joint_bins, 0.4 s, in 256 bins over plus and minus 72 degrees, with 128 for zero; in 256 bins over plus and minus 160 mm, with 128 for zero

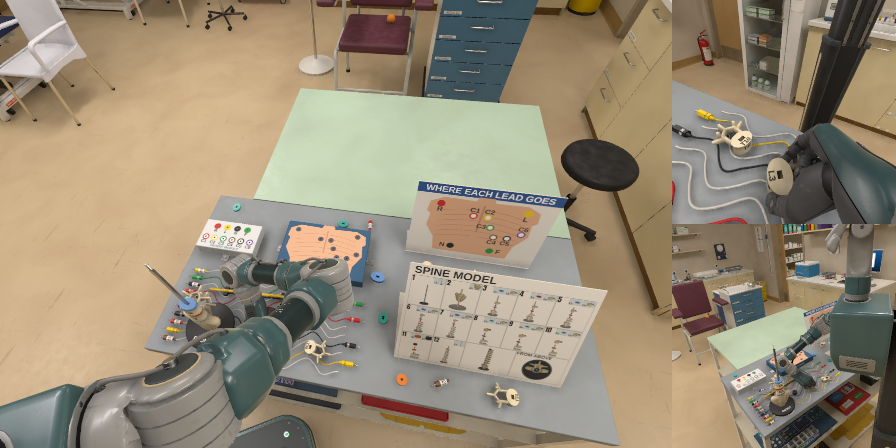R joints 42 42 -83 83 82 -100 -104, 302 -246 23, -19 -45 -87, -92 39 0, 23, tips 15 20 124, 15 73 125, 6 43 73, -10 40 65, -21 39 59. Torso joints 845. Base. Camera -44 -329 969, 56 -15 -82, -33 -94 -5

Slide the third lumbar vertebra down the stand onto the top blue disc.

129 130 129 132 129 126 130 18 129 135 125 129 121 126 128 128 125 128 128 126 128 128 126 128 128 128 128
